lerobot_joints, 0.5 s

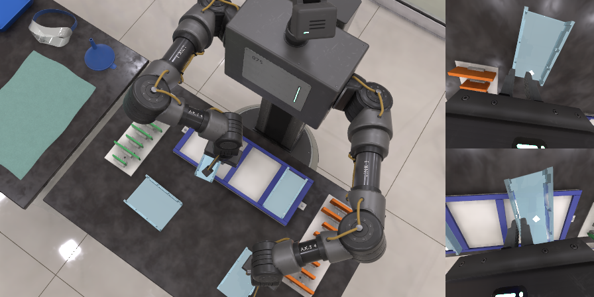R joints 107 -4 -110 122 -67 8 21, 355 -33 88, -2 -10 -100, 20 -98 9, 6. L joints 104 26 -121 83 -68 17 -36, 585 270 76, -4 0 -100, -4 -100 0, 20. Torso joints 740. Base. Camera 712 204 1454, -27 -18 -95, -57 82 1
{"right_j1.pos": 107.4, "right_j2.pos": -3.6, "right_j3.pos": -109.8, "right_j4.pos": 121.6, "right_j5.pos": -67.4, "right_j6.pos": 8.2, "right_j7.pos": 21.2, "right_grip.pos": 6, "left_j1.pos": 103.8, "left_j2.pos": 26.5, "left_j3.pos": -120.9, "left_j4.pos": 83.2, "left_j5.pos": -67.9, "left_j6.pos": 16.7, "left_j7.pos": -36.2, "left_grip.pos": 18, "t1.pos": 740.0, "forward.pos": 0.0, "left.pos": 0.0, "turn_left.pos": 0.0}

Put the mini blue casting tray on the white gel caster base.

{"right_j1.pos": 102.1, "right_j2.pos": -11.3, "right_j3.pos": -110.7, "right_j4.pos": 121.2, "right_j5.pos": -67.3, "right_j6.pos": 4.4, "right_j7.pos": 39.6, "right_grip.pos": 0, "left_j1.pos": 100.6, "left_j2.pos": 24.3, "left_j3.pos": -123.2, "left_j4.pos": 74.0, "left_j5.pos": -64.8, "left_j6.pos": 17.2, "left_j7.pos": -41.7, "left_grip.pos": 18, "t1.pos": 739.7, "forward.pos": 0.0, "left.pos": 0.0, "turn_left.pos": 0.0}
